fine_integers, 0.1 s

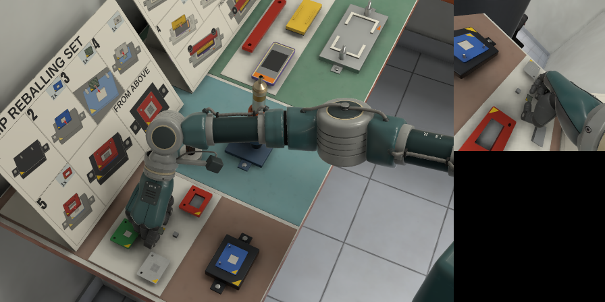R 573 218 778, 1 0 -100, -40 92 0, 11, tips 17 28 106, 18 65 107, 6 44 74, -10 40 66, -22 39 60. Base. Camera 55 549 1900, 41 -41 -82, -71 -70 0
57252,21762,77821,-6434,30680,-3,1141,1719,2824,10619,1770,6540,10697,610,4389,7438,-990,4025,6640,-2164,3856,5985,0,0,0

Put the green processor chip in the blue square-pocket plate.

57263,21746,77712,-6438,30678,-23,464,1718,3318,10619,1770,6144,10797,607,4408,7450,-992,4030,6656,-2142,3851,5980,13,12,0
